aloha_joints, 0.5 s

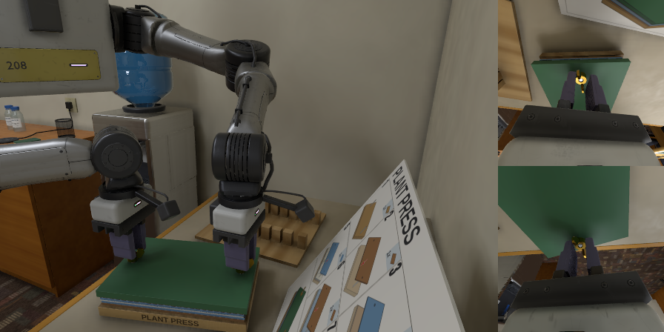R joints 54 15 -79 92 -124 92 42, 463 4 82, 0 0 -100, 52 -86 0, 18. L joints 77 20 -104 66 85 -69 -103, 613 133 83, 0 1 -100, 47 -88 -1, 20. Torso joints 412. Base. Camera 959 -150 392, -72 62 -32, 65 76 0
[1.336, 0.356, -1.808, 1.157, 1.486, -1.201, -1.806, 0.21, 0.951, 0.260, -1.371, 1.614, -2.169, 1.608, 0.735, 0.19, 0.412, 0.000, 0.000, 0.000]

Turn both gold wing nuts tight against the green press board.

[1.354, 0.363, -1.814, 1.174, 1.494, -1.207, -2.152, 0.21, 0.913, 0.246, -1.300, 1.617, -2.207, 1.670, 1.058, 0.19, 0.412, 0.000, 0.000, 0.000]
